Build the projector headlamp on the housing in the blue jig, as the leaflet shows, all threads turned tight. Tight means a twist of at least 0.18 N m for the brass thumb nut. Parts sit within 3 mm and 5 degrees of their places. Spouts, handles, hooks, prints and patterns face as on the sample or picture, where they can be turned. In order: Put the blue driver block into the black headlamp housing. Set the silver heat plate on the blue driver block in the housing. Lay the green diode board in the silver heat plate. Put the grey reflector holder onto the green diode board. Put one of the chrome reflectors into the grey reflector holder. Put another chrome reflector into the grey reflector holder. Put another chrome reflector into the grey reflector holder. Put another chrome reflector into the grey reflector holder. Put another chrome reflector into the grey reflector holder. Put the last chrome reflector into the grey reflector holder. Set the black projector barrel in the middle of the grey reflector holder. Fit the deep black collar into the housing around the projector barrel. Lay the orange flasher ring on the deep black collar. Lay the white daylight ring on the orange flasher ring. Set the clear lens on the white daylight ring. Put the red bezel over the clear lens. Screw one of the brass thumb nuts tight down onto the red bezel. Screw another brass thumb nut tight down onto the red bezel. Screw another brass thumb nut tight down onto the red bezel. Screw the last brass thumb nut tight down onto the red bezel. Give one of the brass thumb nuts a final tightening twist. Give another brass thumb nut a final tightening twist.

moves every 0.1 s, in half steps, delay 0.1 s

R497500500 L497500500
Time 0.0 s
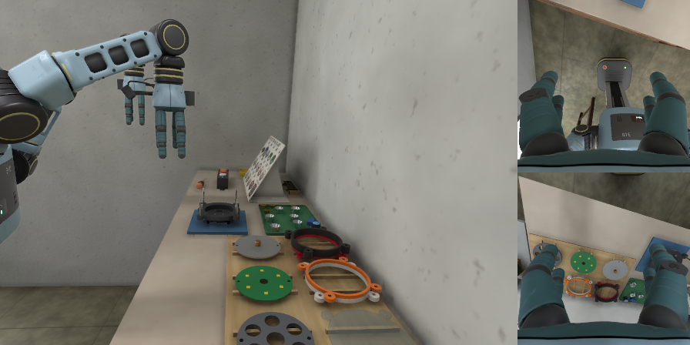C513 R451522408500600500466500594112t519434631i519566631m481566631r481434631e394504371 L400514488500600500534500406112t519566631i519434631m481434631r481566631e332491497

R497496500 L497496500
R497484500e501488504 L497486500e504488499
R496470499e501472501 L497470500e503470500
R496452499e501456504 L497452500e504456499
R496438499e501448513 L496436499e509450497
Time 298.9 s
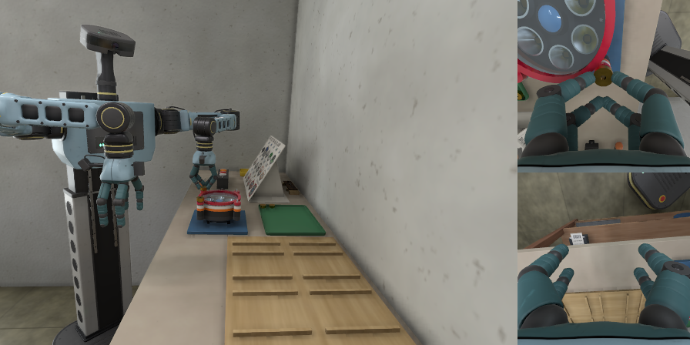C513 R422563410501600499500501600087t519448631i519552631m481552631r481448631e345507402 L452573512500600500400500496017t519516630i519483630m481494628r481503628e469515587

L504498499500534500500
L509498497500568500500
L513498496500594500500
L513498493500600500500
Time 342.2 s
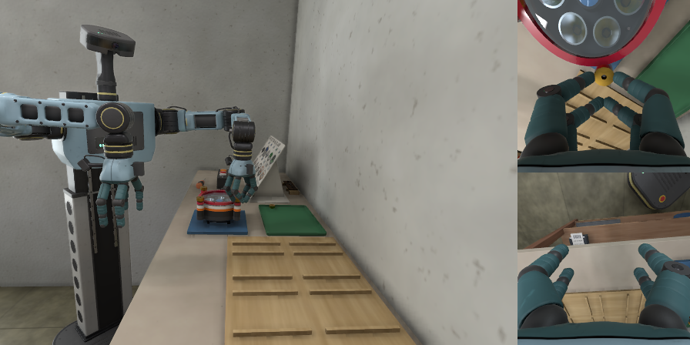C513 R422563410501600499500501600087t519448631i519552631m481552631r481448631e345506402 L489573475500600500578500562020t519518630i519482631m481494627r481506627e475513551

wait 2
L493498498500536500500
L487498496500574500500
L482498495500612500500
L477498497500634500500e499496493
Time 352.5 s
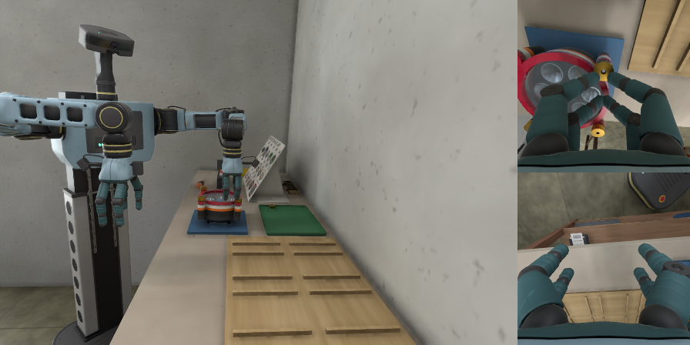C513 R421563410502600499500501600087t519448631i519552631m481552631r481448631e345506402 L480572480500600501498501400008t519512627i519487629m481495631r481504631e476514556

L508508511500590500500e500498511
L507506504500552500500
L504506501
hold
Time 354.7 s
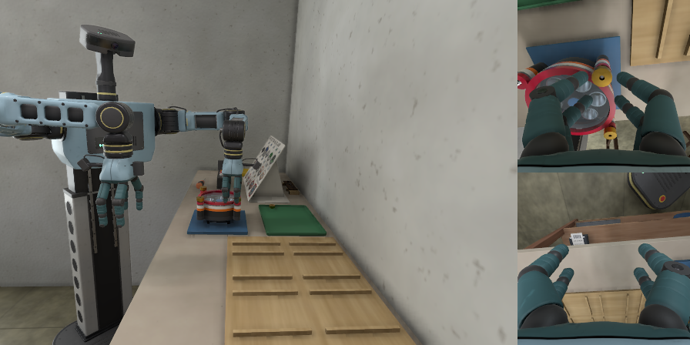C513 R422563410502600499500501600087t519448631i519552631m481552631r481448631e345506402 L481573479500600500501500400033t518523631i519473631m481478631r481522631e476514555

Lt500495500i500506500m500505500r500495500
Lt500495500i500506500m500505500r500494500
Lt500495500i500505500m500505500r500494500
Lt500495500i500500499m500505500r500494500
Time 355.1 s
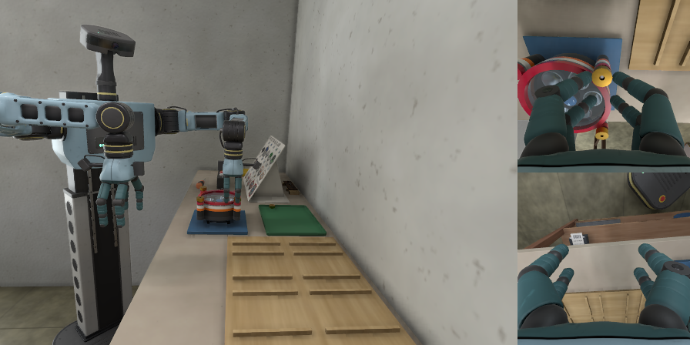C513 R422563410501600499500501600087t519448631i519552631m481552631r481448631e345506402 L481573479500600500509500400023t518518631i519479632m481483631r481516631e476514555

Lt500500499m500505500r500494500
Lt500501500m500505500r500494500
Li500501500m500505500r500494500
Li500501500m500505500r500495500
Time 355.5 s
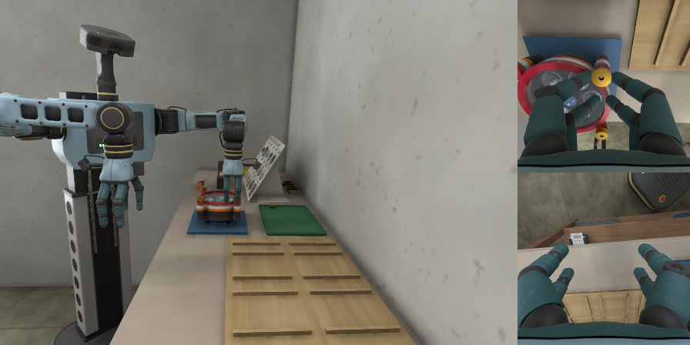C513 R422563410501600499500501600087t519448631i519552631m481552631r481448631e345506402 L481573479500600500509500400023t518517631i519478631m481489631r481509631e476514555

Li500500501m500505500
Lt500492497i500510497m500510495r500490495
Lt500479491i500530487m500527483r500473482
Lt500470483i500544472m500539467r500460466
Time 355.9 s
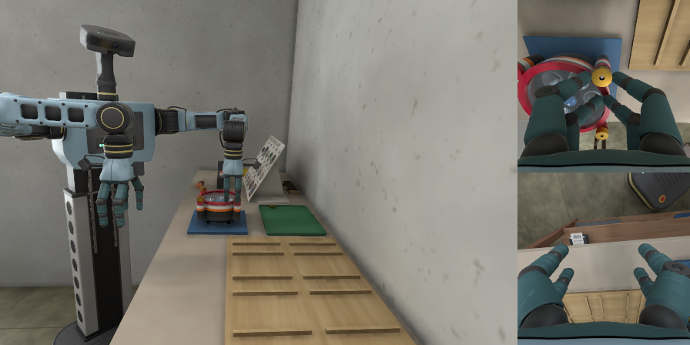C513 R422563410501600499500501600087t519448631i519552631m481552631r481448631e345506402 L481573479500600500509500400020t518515631i519479631m481493631r481505631e476514555

Lt500469480i500546467m500541462r500458461
Lt500470481m500540463r500459462
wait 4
L497496503
hold
hold
L497496506500518500500
L498498510500538500500
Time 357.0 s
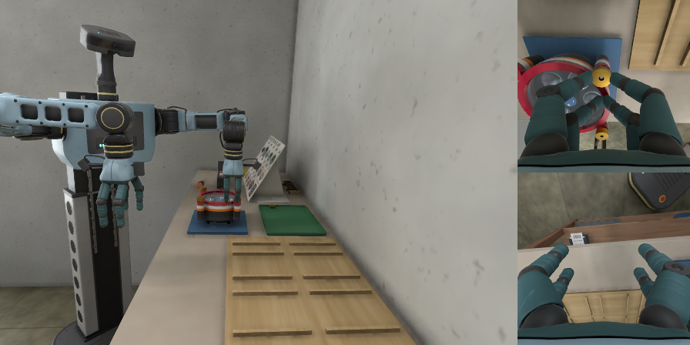C513 R422563410501600499500501600087t519448631i519552631m481552631r481448631e345506402 L481573479499600500509501400017t518513630i519480631m481495630r481504630e476514555

L498498513499554499500
L498498513499558499500
L498498510499544499500
hold
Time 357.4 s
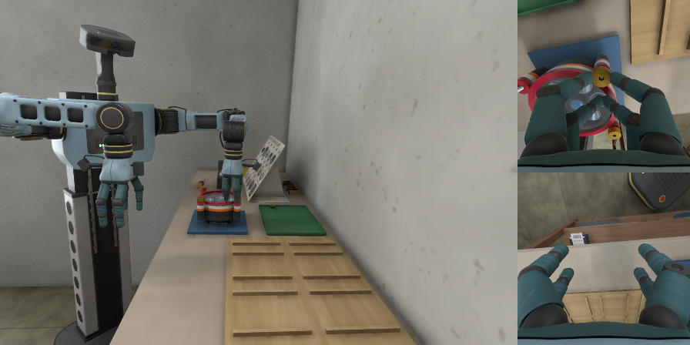C513 R422563410502600499500501600087t519448631i519552631m481552631r481448631e345506402 L481573480500600500482500402017t519513630i519481631m481495630r481504630e476514557

hold
hold
L500498503500502500500
hold
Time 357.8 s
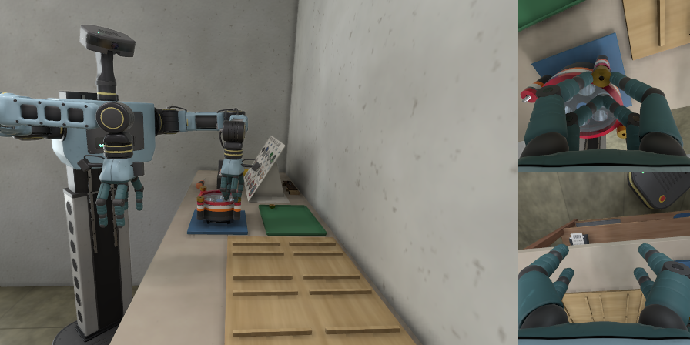C513 R422563410501600499500501600087t519448631i519552631m481552631r481448631e345506402 L481573480500600500475500403017t519513630i519481631m481495630r481504630e476514557

hold
L500498508500536500500
L504498513500570500500e500498506
L507498516500596500500e500498511
L510498516499600499500e500498511
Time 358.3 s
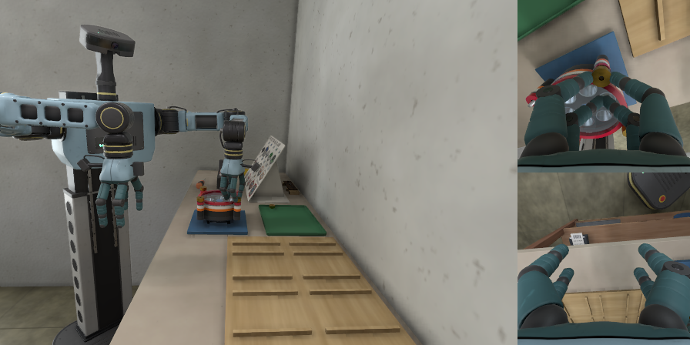C513 R422563410502600499500501600087t519448631i519552631m481552631r481448631e345506402 L481573481500600501462501408017t519513630i519481631m481495630r481504630e476514557

L507498513499576499500e500498508
L506498509499546499500
hold
hold
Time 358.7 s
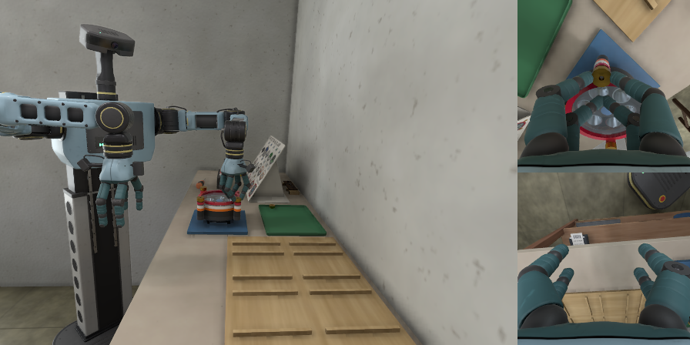C513 R422563410502600499500501600087t519448631i519552631m481552631r481448631e345506402 L482573483500600500425500433017t519514630i519481631m481495630r481504630e476514559

L501498501500504500500
hold
hold
L507498504500534500500
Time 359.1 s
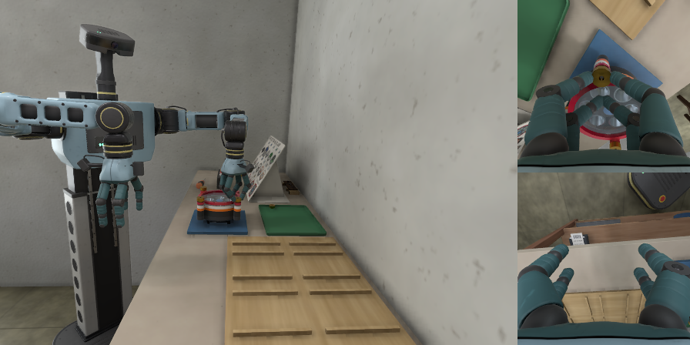C513 R422563410502600499500501600087t519448631i519552631m481552631r481448631e345506402 L482573483500600501424500435017t519514630i519481631m481495630r481504630e476514559

L510498507500568500500
L515498507500596500500t499471483i501545466
L518498507499602499500
L515498504499578499500
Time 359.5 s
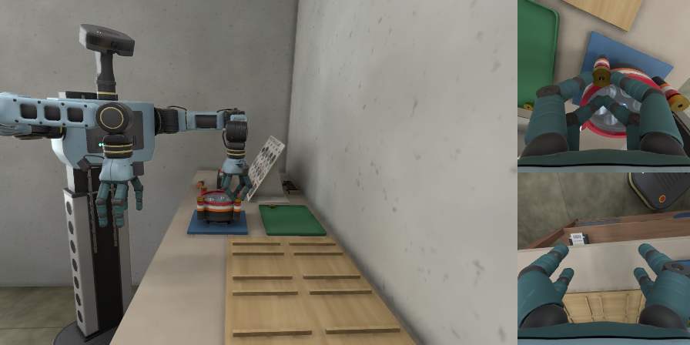C513 R422563410502600499500501600087t519448631i519552631m481552631r481448631e345506402 L484573484500600501407500464017t520514630i519481631m481495630r481504630e476514559

L510498502499548499500
Lt498470482i501544468
hold
L503498500500504500500
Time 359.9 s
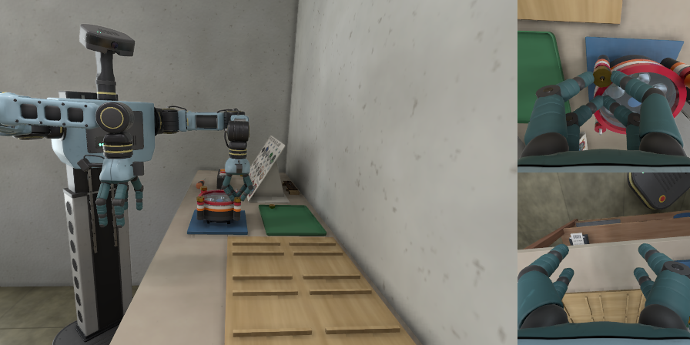C513 R422563410502600499500501600087t519448631i519552631m481552631r481448631e345506402 L485573484500600500401500489017t520515630i519481630m481495630r481504630e476515560

Li501544468
Li501544468
L503498500500506500500i501544468
L504498501499522499500i502544468
L508498500499540499500i502544468
L510498499499554499500i502544468
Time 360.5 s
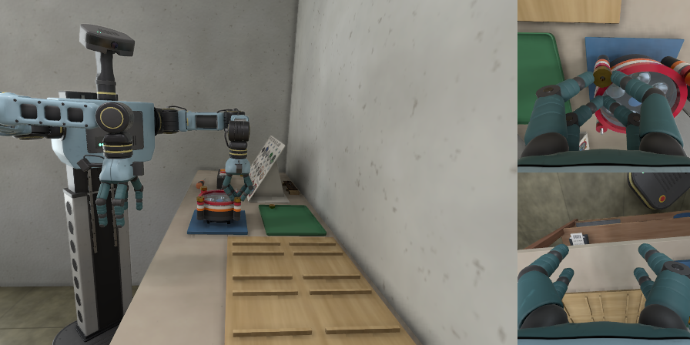C513 R422563410502600499500501600087t519448631i519552631m481552631r481448631e345506402 L485573484500600501400500495017t520515630i519481630m481495630r481504630e476515560

L510498499500558500500i502544468
L507498499500544500500i502544468
L506498500500528500500i502544468
Li502544468
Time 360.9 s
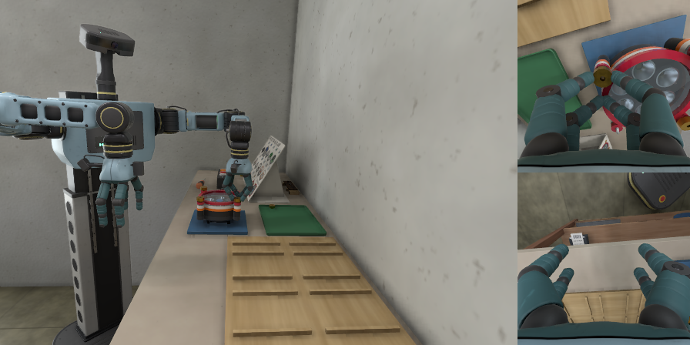C513 R422563410502600499500501600087t519448631i519552631m481552631r481448631e345506402 L486573484500600500402500519017t520515630i519481630m481495630r481504630e476515560

Li502544468
L501498504i502543469
Lt499469482i503542469
Lt500476488i502534480m500533475r500467474
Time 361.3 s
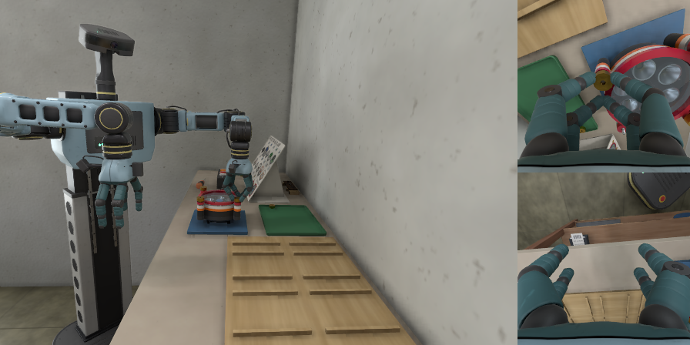C513 R422563409502600499500501600087t519448631i519552631m481552631r481448631e345506402 L487573483500600500403500525015t519515630i519483630m481495630r481504630e476515559

Lt500491497i501513495m500513493r500487493
Lt500501500i500499500m500499500r500501500
Lt500503500i500497500m500497500r500503500
Lt500504500i500496500m500495500r500505500
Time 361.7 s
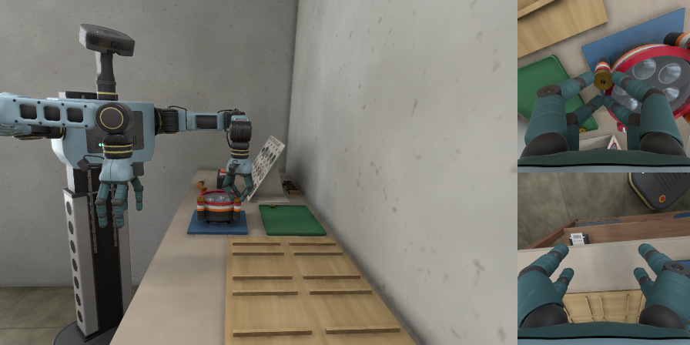C513 R422563410502600499500501600087t519448631i519552631m481552631r481448631e345506402 L487573483500600500403500525020t519517631i519481630m481492631r481506631e476515560

Lt500511500i500488500m500484500r500518500
Lt499513500i500487500m500484500r500518500
Lt499509500i500493500
Lt499500500i500502500m500493500
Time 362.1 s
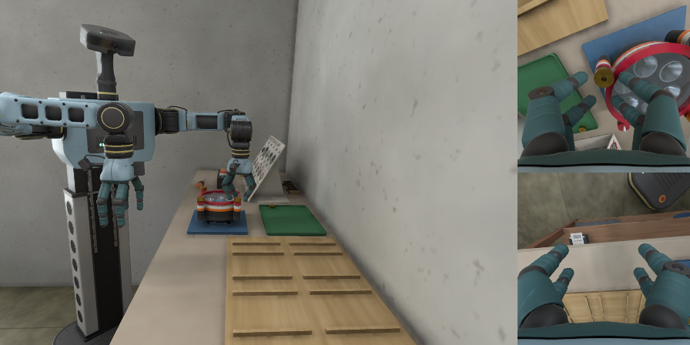C513 R422563410501600499500501600087t519448631i519552631m481552631r481448631e345506402 L487573484500600500403500525044t518530631i519470630m481478631r481522631e476515560

Lt500496500r500503500
hold
hold
L499496501
L500480506500496500500
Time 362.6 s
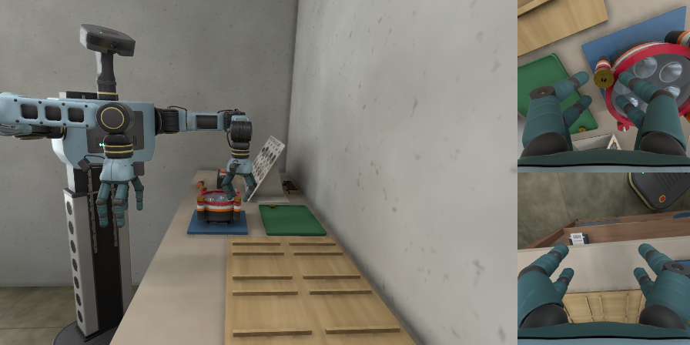C513 R422563410501600499500501600087t519448631i519552631m481552631r481448631e345506402 L487573484500600500403500525036t518526631i519474631m481475631r481525631e476515560

L504462513500488500500m500501500r500499500
L518452536500462500500t500496499i500506499m500506499r500493499
L533454563499436499500t501500500i500500501m500500501r500499500e494482551
L545468587500412500500t500495499i500508498m500508498r500492498e490490568
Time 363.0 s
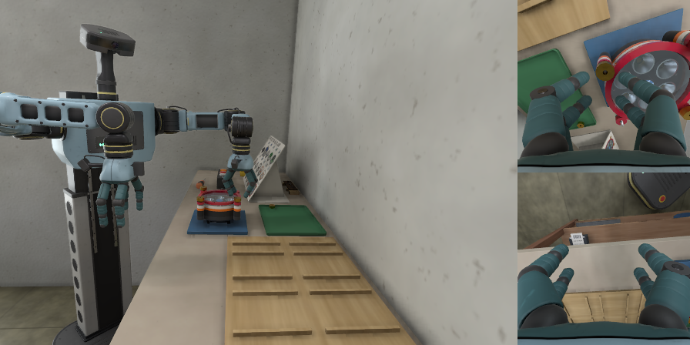C513 R422563410501600499500501600087t519448631i519552631m481552631r481448631e345506402 L489568487500600500401500514032t518524630i519476630m481477631r481522631e475513564

L551484598500400500500t500501501i500499501m500498501r500503501e486494575
L555500603500394500500
L556514604500392500500m500496501r500505501
L555532605500390500500
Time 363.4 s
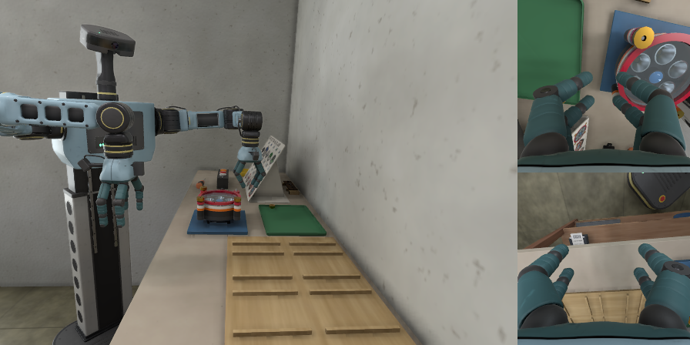C513 R422563410501600499500501600087t519448631i519552631m481552631r481448631e345506402 L496565500500600500405500468030t519524631i519478631m481478631r481522631e473513573

L554546604500390500500
L554564604501390499500i500499500
L554574604501392499500
L552580603501394499500
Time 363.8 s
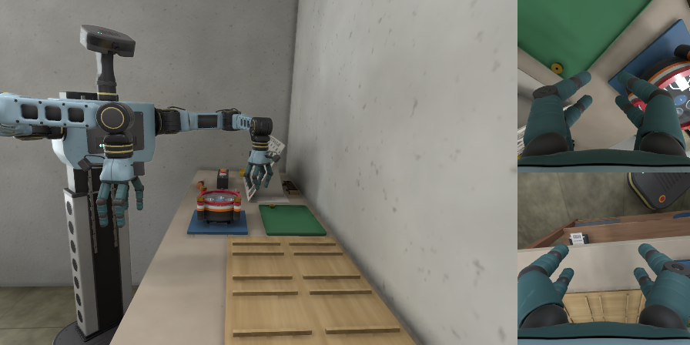C513 R422563410502600499500501600087t519448631i519552631m481552631r481448631e345507402 L505572516500600500440500420032t518525631i519476631m481476631r481525631e470516585

L549576597501400499500
L541564580501418499500
L529548561501438499500
L516530537501462499500
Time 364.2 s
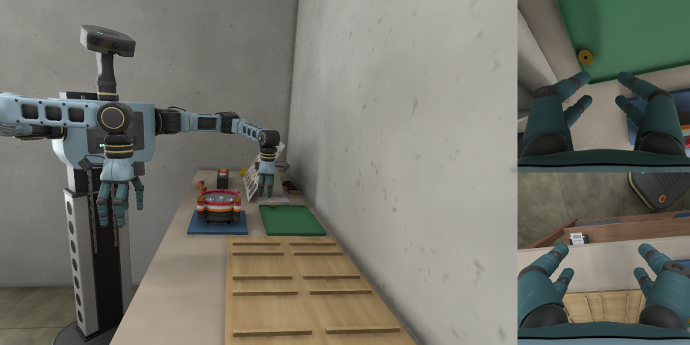C513 R422563410501600499500501600087t519448631i519552631m481552631r481448631e345507402 L513584532500600500491500400033t518525631i519475631m481476631r481525631e466519591

hold
L501504507500492500500
hold
hold
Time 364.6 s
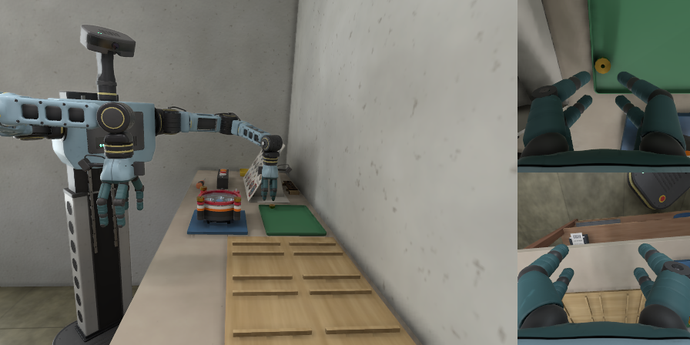C513 R422563410501600499500501600087t519448631i519552631m481552631r481448631e345507402 L515588536500600501508501400033t518525631i519475631m481476631r481525631e465520593

hold
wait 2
L497498497
hold
L497498497
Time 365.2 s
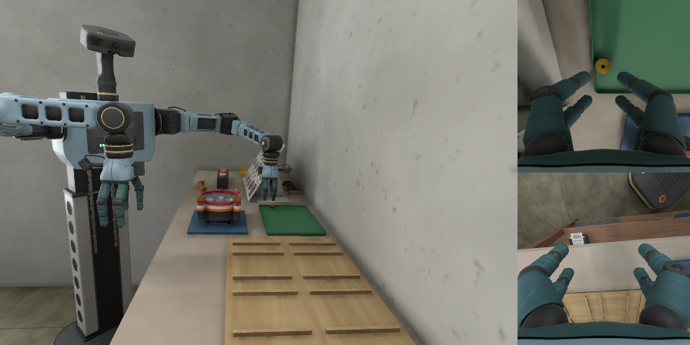C513 R422563410501600499500501600087t519448631i519552631m481552631r481448631e345507402 L516588536499600500508500400033t518525631i519475631m481476631r481525631e465520593

hold
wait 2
L497510500
L497522500
L497532500
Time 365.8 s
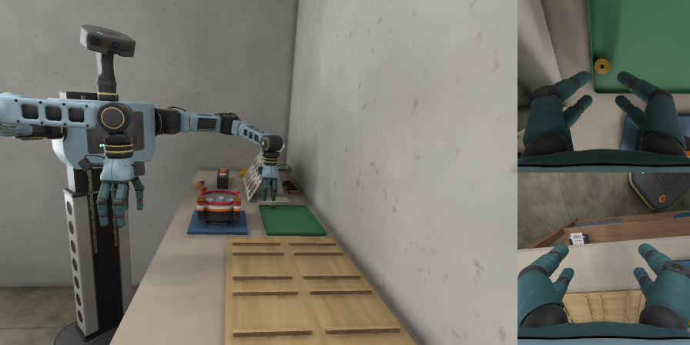C513 R422563410501600499500501600087t519448631i519552631m481552631r481448631e345507402 L516589536499600500508500400033t518525631i519475631m481476631r481525631e466520592

L497536500
L497532500
L499524499
L497514494
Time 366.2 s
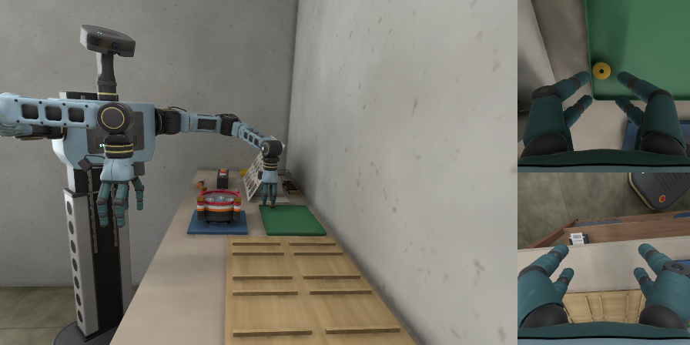C513 R422563410501600499500501600087t519448631i519552631m481552631r481448631e345507402 L516594536499600500508500400033t518525631i519475631m481476631r481525631e466521591

L497506486
L499500479e512496480
L499498476e512492480
L500498475
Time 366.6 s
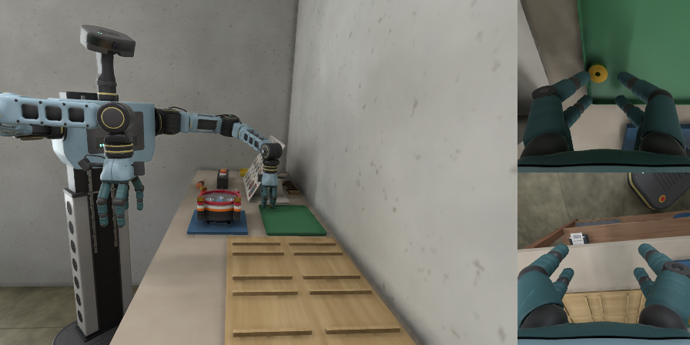C513 R422563410501600499500501600087t519448631i519552631m481552631r481448631e345506402 L516596534499600500508500400033t518525631i519475631m481476631r481525631e467521589

L499498476
hold
L497498491499500499500
hold
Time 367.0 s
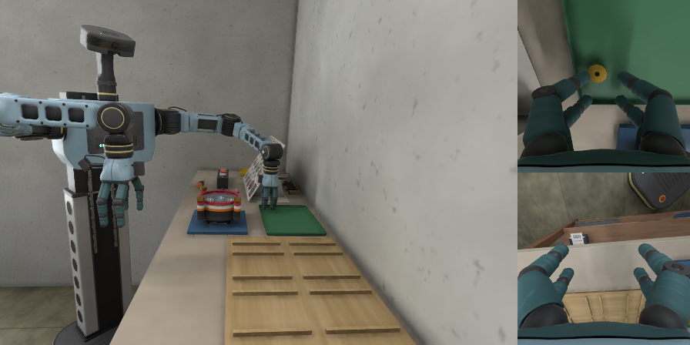C513 R422563410501600499500501600087t519448631i519552631m481552631r481448631e345507402 L516596531499600501508501400033t518525631i519475631m481476631r481525631e469520587

hold
hold
L497500506
L497502511
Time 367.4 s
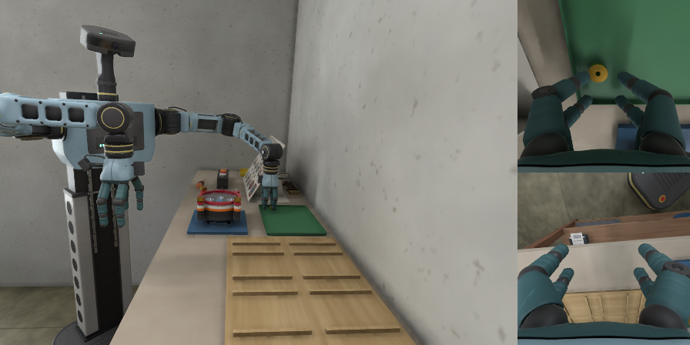C513 R422563410501600499500501600087t519448631i519552631m481552631r481448631e345507402 L516596530500600500508500400033t518525631i519475631m481476631r481525631e468520587

L497508511
L497510508t500494500i500506500m500506500r500494500
L499508504t500497499i500502499m500503499r500498499
L499504501t500494499i500509498m500509498r500491498
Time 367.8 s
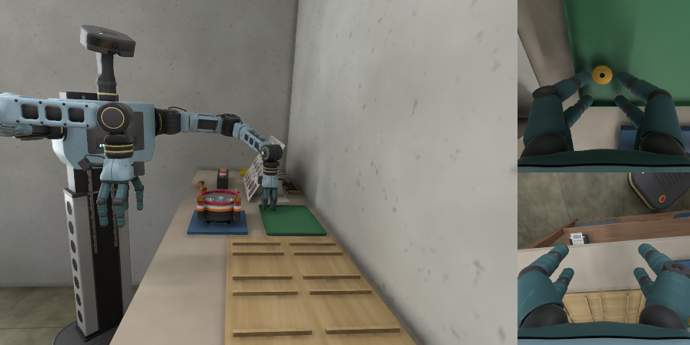C513 R422563410501600499500501600087t519448631i519552631m481552631r481448631e345507402 L516598532500600500508500400027t518521631i519478631m481479631r481522631e468521588

Lt500495500i500505500m500505500r500495500
hold
Lt500502501i500498501m500503501r500497501
Lt500502500m500503501r500496501
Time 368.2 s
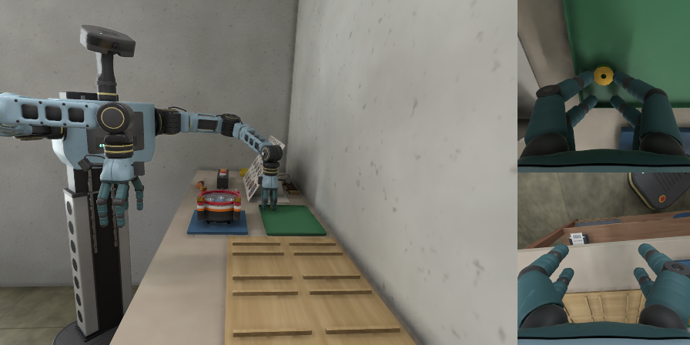C513 R422563410501600499500501600087t519448631i519552631m481552631r481448631e345507402 L516598532500600500508500400023t518519632i519480631m481484631r481517631e468521588

Lt500494498i500508498m500506498r500495498
Lt500488496i500516495m500512495r500488495
Lm500511495
L497496500i500515494
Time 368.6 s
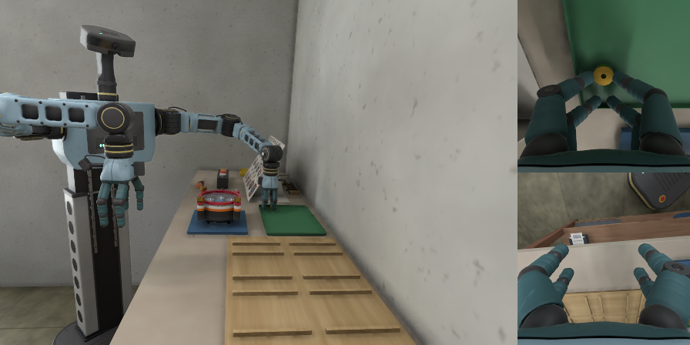C513 R422563410501600499500501600087t519448631i519552631m481552631r481448631e345507402 L516598532500600500508500400020t519517631i519481631m481491629r481509629e468521588

L497480500t500490497i500516494
L496460499500496500500m500504498r500496498
L490432496500480500500i500516494m500505498
L483412488500458500500i500517494r500495498
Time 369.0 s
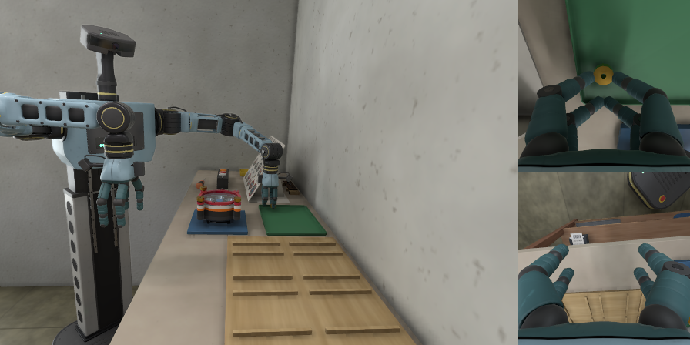C513 R422563410501600499500501600087t519448631i519552631m481552631r481448631e345507402 L516595532500600500509500400020t518517631i519481631m481494627r481507627e468520588

L472414480500428500500t500489496i500518493m500506497r500494497
L464424471500406500500t500487495i500520492m500507496r500492496
L457438467500390500500i500521492m500508496r500491496
L455446465500384500500
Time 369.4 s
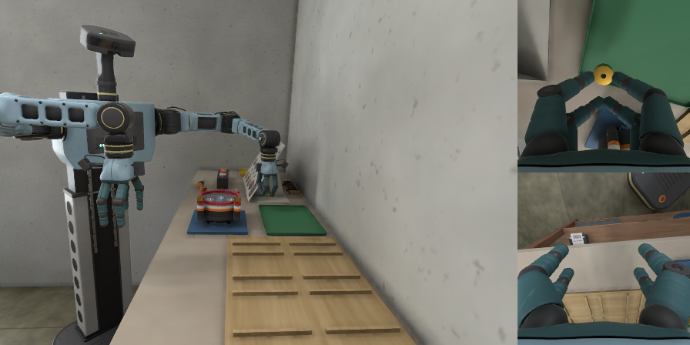C513 R422563410501600499500501600087t519448631i519552631m481552631r481448631e345507402 L511581528500600500553500415019t518517631i519481631m481495627r481506627e467518590

L455450465500380500500
L455450465500380500500
L454452464501380501500
L454454464500380503500e509484480
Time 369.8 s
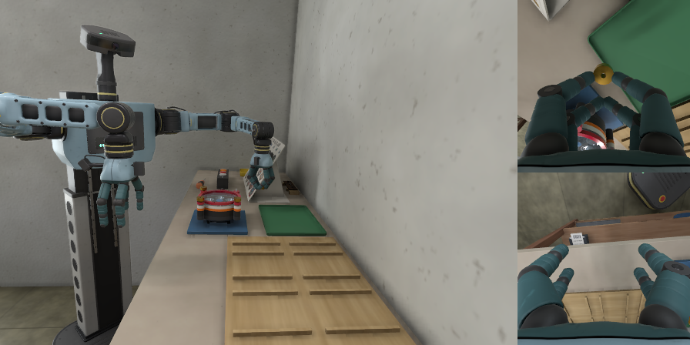C513 R422563410501600499500501600087t519448631i519552631m481552631r481448631e345507402 L505574523501600500590499457019t518517631i519482631m481494627r481506627e467517590

L454458464499380501500
L455464465500380500500
L455474465500378500500
L455482465500378500500
